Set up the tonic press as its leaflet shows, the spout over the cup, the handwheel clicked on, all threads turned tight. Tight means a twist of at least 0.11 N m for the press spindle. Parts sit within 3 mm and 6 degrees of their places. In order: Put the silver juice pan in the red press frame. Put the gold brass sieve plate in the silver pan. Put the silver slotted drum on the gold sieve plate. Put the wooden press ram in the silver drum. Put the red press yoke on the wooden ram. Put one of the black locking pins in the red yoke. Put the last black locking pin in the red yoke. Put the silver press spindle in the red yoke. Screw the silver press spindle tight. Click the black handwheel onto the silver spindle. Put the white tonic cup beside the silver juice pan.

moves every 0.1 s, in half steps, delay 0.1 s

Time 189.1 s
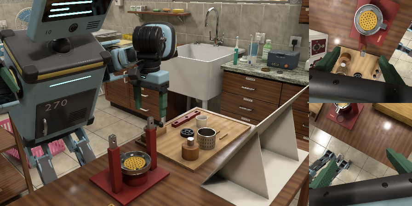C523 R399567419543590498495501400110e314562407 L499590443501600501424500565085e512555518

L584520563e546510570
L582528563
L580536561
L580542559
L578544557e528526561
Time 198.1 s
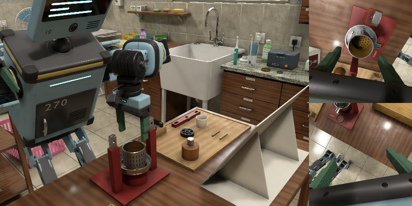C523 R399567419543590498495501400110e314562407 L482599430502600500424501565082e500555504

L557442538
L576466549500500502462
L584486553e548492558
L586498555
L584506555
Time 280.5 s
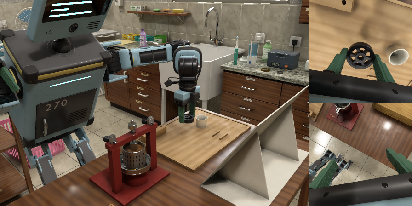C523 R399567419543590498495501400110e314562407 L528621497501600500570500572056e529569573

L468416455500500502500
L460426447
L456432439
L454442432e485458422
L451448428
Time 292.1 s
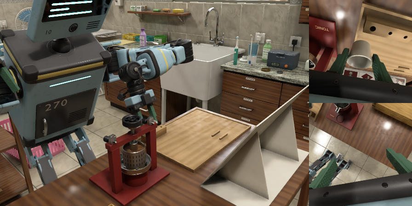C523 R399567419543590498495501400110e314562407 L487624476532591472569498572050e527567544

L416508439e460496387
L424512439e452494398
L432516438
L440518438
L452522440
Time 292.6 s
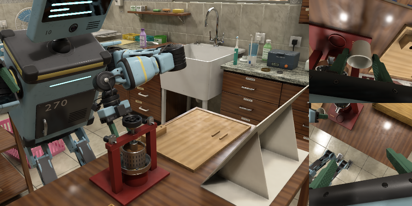C523 R399567419543590498495501400110e314562407 L467628459532591472569498572050e514568516

L462528441
L476526451
L487522462
L493514478
hold
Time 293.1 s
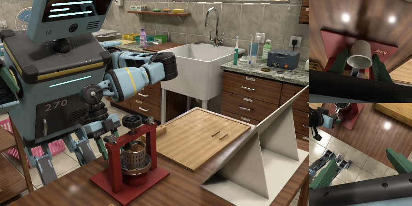C523 R399567419543590498495501400110e314562407 L461634447532591472569498572050e507572506

hold
hold
L504504500
L506506500
L510506496
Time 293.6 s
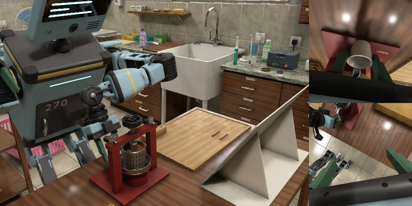C523 R399567419543590498495501400110e314562407 L462635447532591471569499572050e507573506

L512504492
L512502490
L512500490
L512498488
L512500490
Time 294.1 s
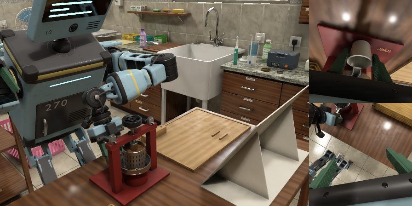C523 R399567419543590498495501400110e314562407 L465635444532591472569499572050e508573507

L506502494
L502504498
L500504500
L500504500
L500508500
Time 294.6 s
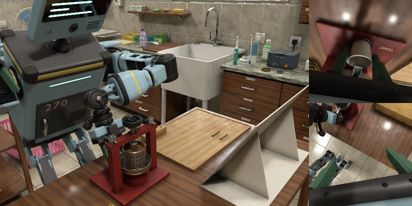C523 R399567419543590498495501400110e314562407 L466636444531591472569499572050e508574507

L500508500
L500506500
hold
hold
L500500500500500500515
hold
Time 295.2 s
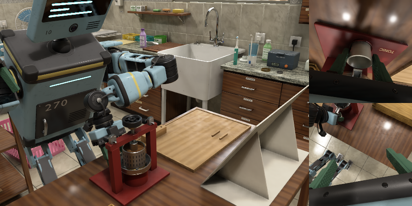C523 R399567419543590498495501400110e314562407 L466637444532591471569499572050e508575507

hold
hold
L500498502
L494484506
L486464512
L475446523e492462498
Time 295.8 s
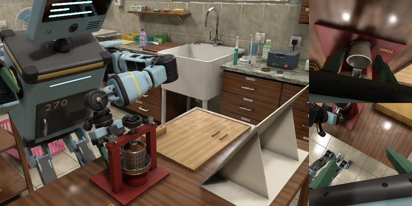C523 R399567419543590498495501400110e314562407 L465635444532590471569499572065e508572507

L465434533
L455434542
L448440550
L446444552
L450448548
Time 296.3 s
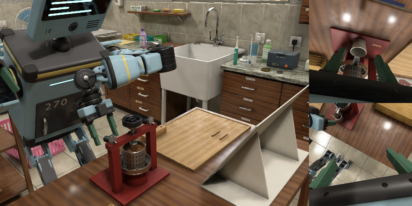C523 R399567419543590498495501400110e313562408 L453618455532590471569499572065e504562506

L461460537e478464493
L475474525e484460501
L488486512
hold
hold
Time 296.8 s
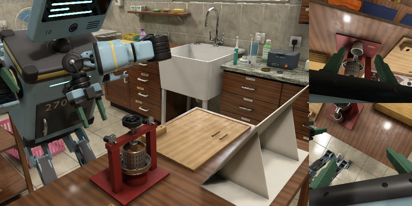C523 R399567419543590498495501400110e314562407 L446610463532590471569499572065e501554505

hold
hold
hold
hold
hold
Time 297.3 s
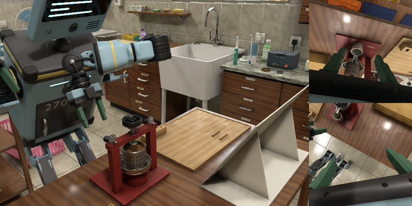C523 R399567419543590498495501400110e314562407 L446610463532590472569499572065e501554505

hold
hold
hold
hold
hold
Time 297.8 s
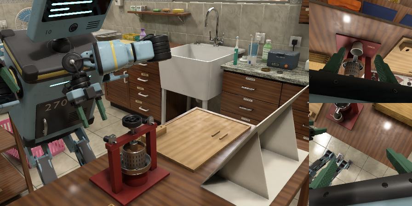C523 R399567419543590498495501400110e314562407 L446610463532590472569499572065e501554505

done
